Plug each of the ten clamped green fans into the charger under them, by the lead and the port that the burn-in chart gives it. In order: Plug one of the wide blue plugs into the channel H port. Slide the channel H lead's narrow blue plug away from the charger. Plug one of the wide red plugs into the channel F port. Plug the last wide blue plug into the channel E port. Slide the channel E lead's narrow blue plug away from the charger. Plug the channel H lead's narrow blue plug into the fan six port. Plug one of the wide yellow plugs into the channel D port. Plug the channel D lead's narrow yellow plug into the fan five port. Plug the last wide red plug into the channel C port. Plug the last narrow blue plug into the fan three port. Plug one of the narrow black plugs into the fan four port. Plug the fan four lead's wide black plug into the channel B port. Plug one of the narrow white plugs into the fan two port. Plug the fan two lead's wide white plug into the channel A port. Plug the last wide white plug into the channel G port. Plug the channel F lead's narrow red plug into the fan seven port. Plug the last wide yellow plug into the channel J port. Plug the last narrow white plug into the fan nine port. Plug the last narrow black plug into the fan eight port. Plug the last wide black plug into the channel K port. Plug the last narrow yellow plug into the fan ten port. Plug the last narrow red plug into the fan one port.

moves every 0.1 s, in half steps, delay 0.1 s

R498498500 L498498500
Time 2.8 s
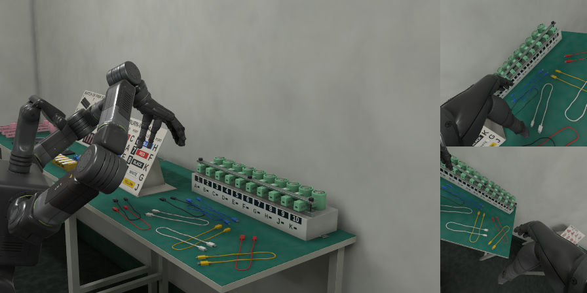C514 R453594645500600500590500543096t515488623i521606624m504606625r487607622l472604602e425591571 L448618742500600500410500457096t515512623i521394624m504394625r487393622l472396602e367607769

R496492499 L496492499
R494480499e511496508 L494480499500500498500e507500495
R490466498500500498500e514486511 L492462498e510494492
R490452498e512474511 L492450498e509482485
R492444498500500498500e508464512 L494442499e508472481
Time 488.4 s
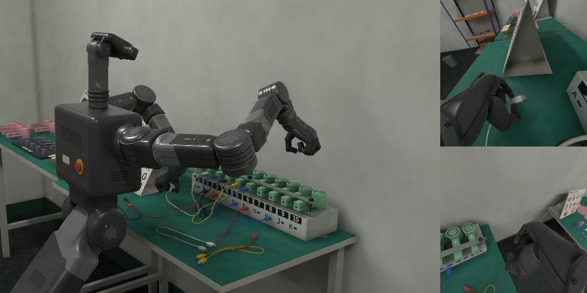C514 R559609674496596529597511480011t518528607i518565608m507544574r490540566l479540560e505587597 L450681792520591536585502447004t517467606i518440608m507455563r490457556l478458551e420589798

L556498556500554498500e457522530
L563500555500540498500e469524520
L558508546500520498500e493526507
L550510534500508498500
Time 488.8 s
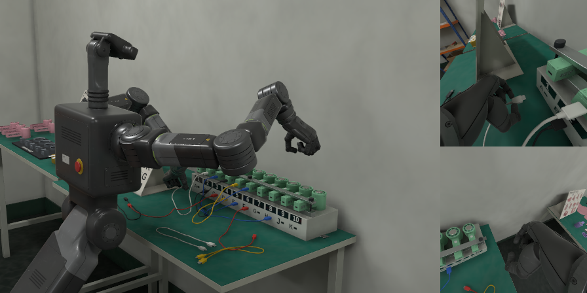C514 R559609674496596529597510480011t518528607i518565608m507544574r490540566l479540560e505587597 L462681802530591528564503423004t517467606i518440608m507455563r490457556l478458551e413592803

L536514523
L523512517t500496498m500499499
L512510511t500498499i501505498e502518498
Lt500499499i501504498m500500501l500501501e498516502
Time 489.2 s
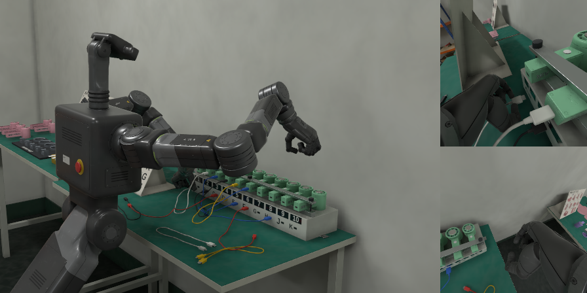C514 R559609673496596529597511480011t518528607i518565608m507544574r490540566l479540560e505587597 L469684807531591527562502422005t517467606i518440608m507455563r490457556l478458551e414595802

Lm500501502r500500501
L498498502r500500502l500501502
Lm500501502
hold
hold
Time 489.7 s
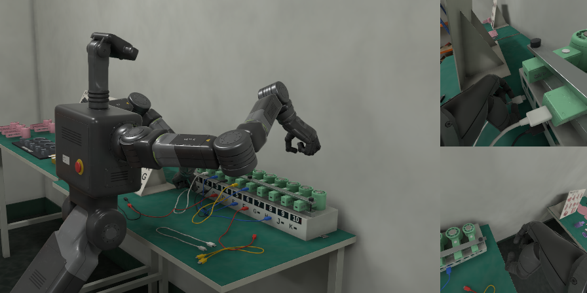C514 R559609674496596529597511480011t518528607i518565608m507544574r490540566l479540560e505587597 L469684807531591527562502422004t518467606i518440608m507456565r490457558l478459553e414597802

L499498504502500502500
L500498508504498503500
L502500509
L503500505
L504498503
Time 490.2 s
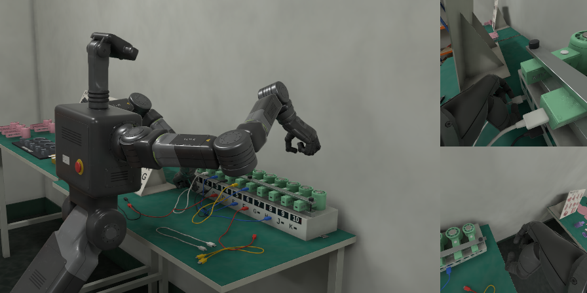C514 R559609674496596529597511480011t518528607i518565608m507544574r490540566l479540560e505587597 L470684808530591529563504422004t518467606i518440608m507456566r490457558l478459553e415597801

L504498503
hold
hold
hold
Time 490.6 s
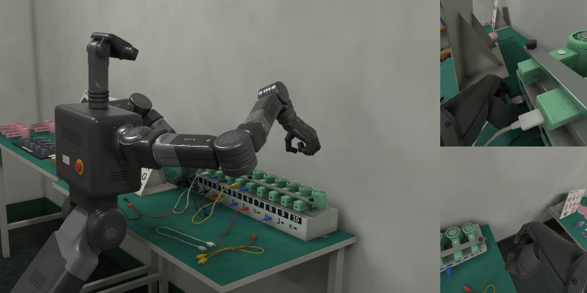C514 R559609674496596529597511480011t518528607i518565608m507544574r490540566l479540560e505587597 L471684809530591529563504422004t518467606i518440608m507456566r490457558l478459553e415598801

Lt501497499i501506497l501500500
Lt500495498i501507496m500499499r500500499l501500499
L500498502m500499498r500500498
Lt501493498i502509496l500499499
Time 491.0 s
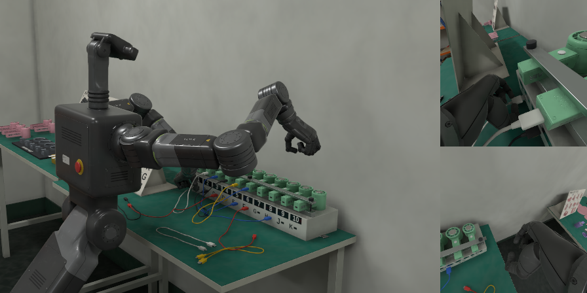C514 R559609674496596529597511480011t518528607i518565608m507544574r490540566l479540560e505587597 L471684809530591529563504422004t518467606i518440608m507456565r490458558l479459552e415598801

L501498504500498500500t501494497m500500498l500499499
L503498505t501492497i502510495r500499499
L505498505500496500500t501490495i501511493
L507498505500496500500t502489495i502512493
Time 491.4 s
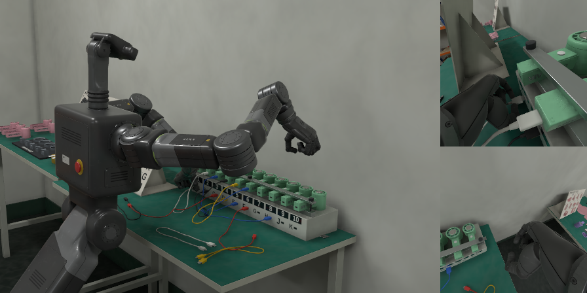C514 R559609674496596529597510480011t518528607i518565608m507544574r490540566l479540560e505587597 L471684809529591529564504423004t517467606i518441608m507455563r490457556l478458551e416598801

L505498507t503487494i503514492
Lt503486493i503515491
Lt503485492i501516490
hold
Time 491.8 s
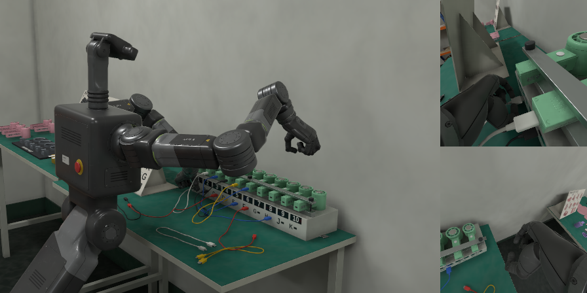C514 R559609673496596529597510480011t518528607i518565608m507544574r490540566l479540560e505587597 L471684810529591530565504424004t516467606i520441608m507455563r490457556l478458551e416598800

hold
hold
Lt505480489i503521486
L501498504500498500500t505479487i503522484
Lt505478487i504522484
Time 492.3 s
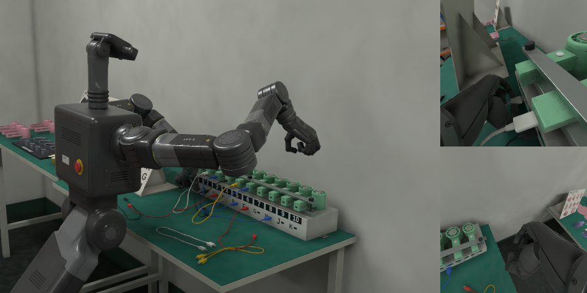C514 R559609673496596529597510480011t518528607i518565608m507544574r490540566l479540560e505587597 L472684810529591530565504424004t516467606i519441608m507455563r490457556l478458551e416598800

hold
L503498507500498500500
L504498509500496500500
L506498509500494500500
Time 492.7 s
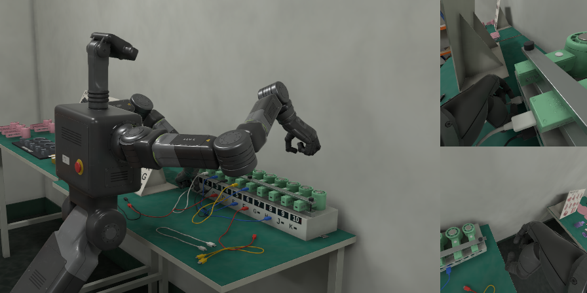C514 R559609673496596529597511480011t518528607i518565608m507544574r490540566l479540560e505587597 L472684810528591530565505425004t515467606i518440609m507455563r490457556l478458551e417598800

L508498510500494500500
L510498512500494498500
L512498513500494498500
L514496513500494498500
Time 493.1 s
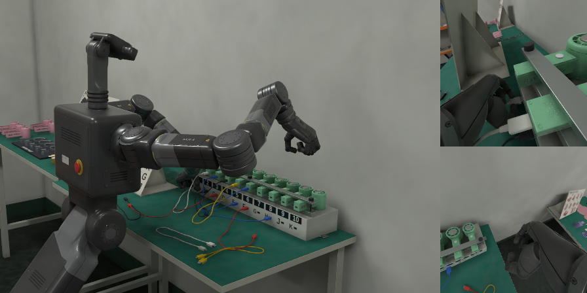C514 R559609673496596529597510480011t518528607i518565608m507544574r490540566l479540560e505587597 L472684810527591531568504427004t515467606i518440609m507455563r490457556l478458551e417599800

L514496513500494500500
L514496511500488500500t508478487
L511498508500486500500
L505500507500500500500
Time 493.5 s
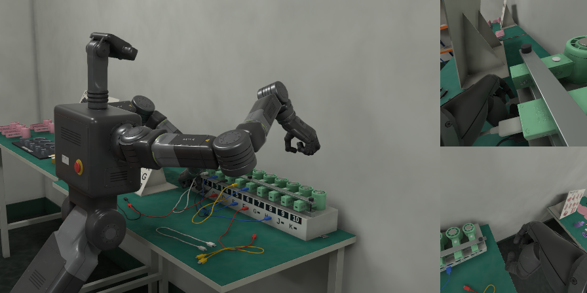C514 R559609673496596529597510480011t518528607i518565608m507544574r490540566l479540560e505587597 L474684811525591532572504431004t514467606i518440609m507455563r490457556l478458551e419599799

L500500510500518498500
L500498510500520498500
hold
hold
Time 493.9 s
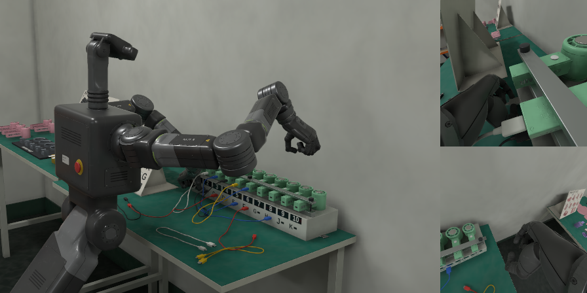C514 R559609673496596529597510480011t518528607i518565608m507544574r490540566l479540560e505587597 L474684811528591530567504426004t515467606i518441609m507455563r490457556l478458551e418599800

hold
L499498504t504488494i502512493
L496498499t499500500i500501500
L494500499500500500500t500501500i500499500
L494500499t500502500i500498500
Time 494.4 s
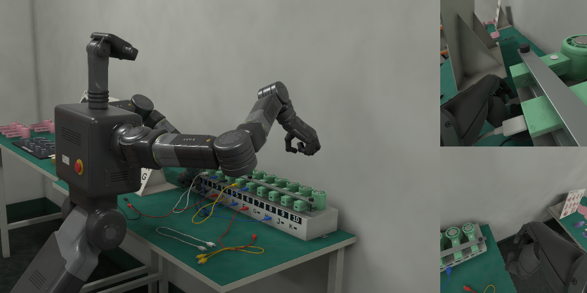C514 R559609674496596529597511480011t518528607i518565608m507544574r490540566l479540560e505587597 L474684811528591530567504425004t515467607i518440609m507455563r490457556l478458551e417598800

L489500494496506501500t500503501i500498500
L482502488491510504500t500504501i500497500
L476502485489512504500t500506501i499494499m500501504r500502503l500502502
L476502485489512504500t501503499m500502507r500501503l500501503
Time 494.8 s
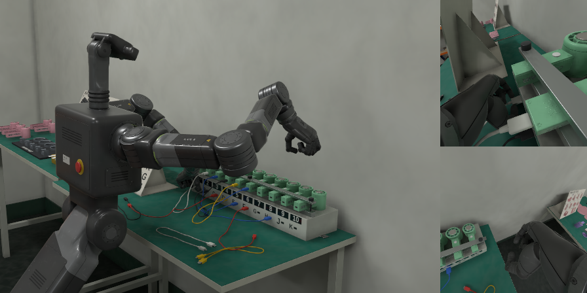C514 R559609674496596529597511480011t518528607i518565608m507544574r490540566l479540560e505587597 L472684810528592527564503423009t515470607i518438609m507455563r490457556l478458551e416598801

L486500489491508502500t502501499m500501509r500502506l501502506
hold
L498498500m500499504r500500504l500500503
Lr500500502l500500502
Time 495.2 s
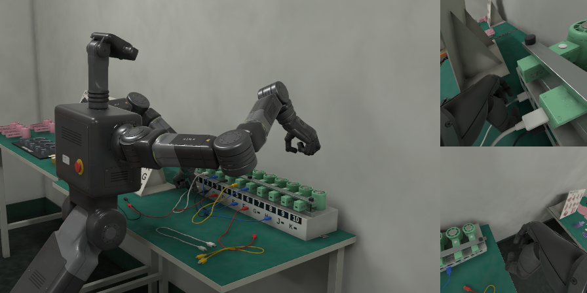C514 R559609674496596529597510480011t518528607i518565608m507544574r490540566l479540560e505587597 L469685807528594520560500420013t516473607i517433608m507457572r490459562l479460556e413597803

Lm500500502r500500502l500500502
hold
Re496486499 Lr500500502
Lr500501501
Re491474494 Lr500501501
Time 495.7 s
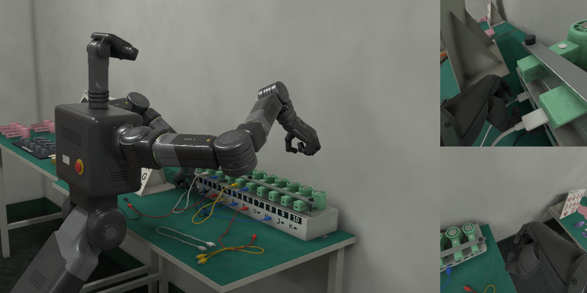C514 R559610674495596529597511480011t518528607i518565608m507544574r490540566l479540560e505587597 L469685807528594520560500420014t517473607i517433608m507457574r490459565l478460559e413597803

hold
Re491476494
Re491472496
hold
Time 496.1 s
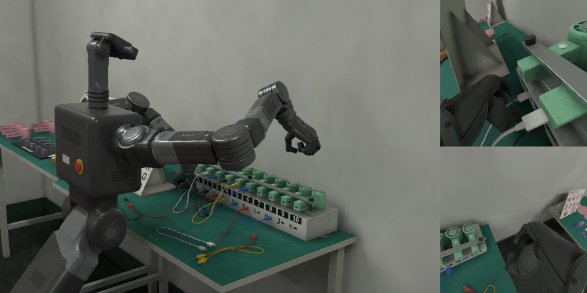C514 R559610674496596529597511480011t518528607i518565608m507544574r490540566l479540560e503583596 L469685807528594520560500420014t517473607i517433608m507457574r490460566l478460559e413597803

Re492476498
Re490472498
Re488468498 L498498500
hold
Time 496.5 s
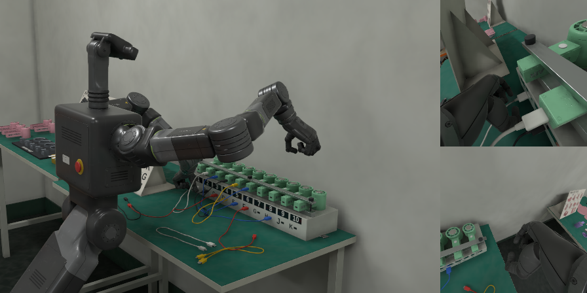C514 R559609674495596529597511480011t518528607i518565608m507544574r490540566l479540560e502577595 L469685807528594520560500420014t517473607i517433608m507457574r490460566l478460559e413597803

hold
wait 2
R496500501500502500500i500501500 L496494499
R483510503500512500500t500499500i500502500 L491478496
R466524506500524498500e504514499 L483456493500502500500
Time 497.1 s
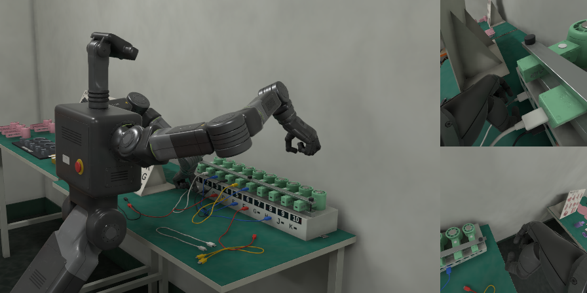C514 R559609674496596529597511480011t518528607i518565608m507544574r490540566l479540560e501575595 L469685807528594520560500420014t517473607i517433608m507457574r490460566l478460559e413597803

R443542509501542496500e511518506 L477424493500506500500
R428554512503554496500 L474400497498510500500
R420560515503562496500 L477384504498514500500
R420562515501564494500 L478384508496516501500
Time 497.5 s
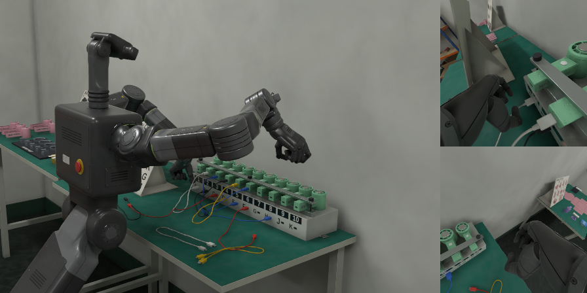C514 R551617675504595530590509457013t518527607i518567608m507544574r490540566l479540560e502577596 L466672806528594519557500418014t517473607i517433608m507457574r490460566l478460559e407588805

R422564515501564494500 L480384510496516501500
R422566515501564496500 L480384510496516501500e436434506
R422566515501564496500 L480382510498518500500e435438501
R422564515499564496500e537470611 L480382508498518500500e431442499
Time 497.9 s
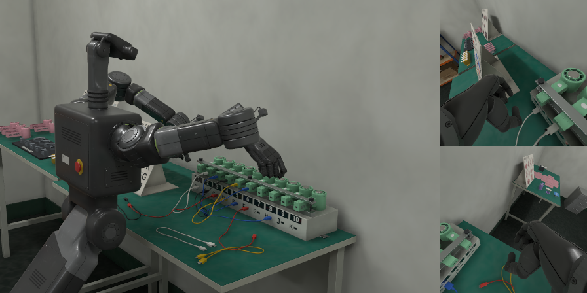C514 R536630678520594526564507424013t518527607i518567608m507544574r490540566l479540560e508573608 L462650807530594514548498412014t517473607i517433608m507457574r490460566l478460559e394575808

R422564515499564496500e532476618 L480384510498518500500
R424562516499564496500 L477388512496516501500
R422564515498566498500 L469390522496520501500
R424564516498566498500 L461398535496522501500
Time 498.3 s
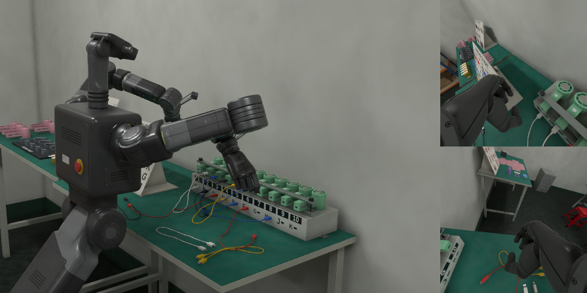C514 R522643680532594514527505404013t518527607i518567608m507544574r490540566l479540560e515569630 L458628809531595509537496407014t517473607i517433608m507457574r490460566l478460559e381565808

R424564514498564498500 L444420554496526501500
R424564516496564497500 L434442568496528501500
R424564516496564497500 L425468581496530501500e387544502
R424566516496564497500 L424486587498528502500e396552498
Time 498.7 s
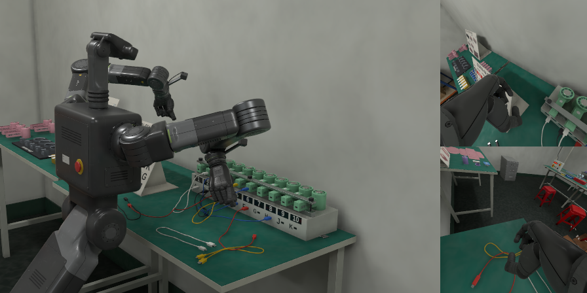C514 R507655682537593497485503401013t518527607i518567608m507544574r490540566l479540560e518576649 L449611818531595500521493402014t517473607i517433608m507457574r490460566l478460559e361566808

R426568512498564498500 L423496589497528504500e407556494
R431570511498562500500 L426498585497526504500e420554490
R439568510498554500500 L439496570498524502500e443544491
R449566508498544500500e500562520 L455498550500518502500e461530492
